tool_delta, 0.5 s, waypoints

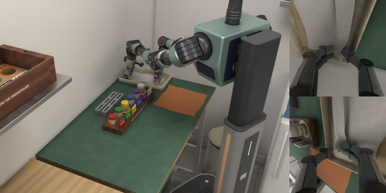R 91 1066 1865, -21 85 -47, 27 52 81, 20, tips 0 -19 145, 12 17 146, -12 18 146. L -87 1067 1923, -16 96 24, -33 18 -93, 17, tips 0 18 145, 12 -16 146, -12 -16 146. Base. Camera 1106, 1 54 84, 100 -2 0

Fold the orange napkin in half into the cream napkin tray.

R500487506500500500502t500498500i500502500m500502500 L498504491500500500502t500501501i500498500m500499500 B500500500
